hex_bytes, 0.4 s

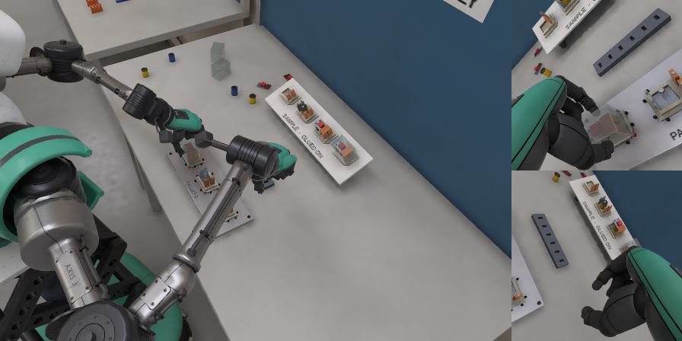R 34 664 515, 0 100 0, 43 0 90, 14, tips 15 26 124, 15 67 126, 7 44 74, -10 40 66, -21 39 59. L -159 785 721, -5 100 3, -87 -3 -50, 23, tips 15 -20 124, 15 -73 125, 6 -45 63, -10 -43 56, -22 -42 51. Base. Camera 846, 2 77 63, 100 -2 0

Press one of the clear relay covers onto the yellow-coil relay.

800800800800800800DBB8008008008008008008008008008008008008008008007FE7FE7F8800800800A8C7FA8768027FC77F80380080D83480281D8367FA80781E800800800
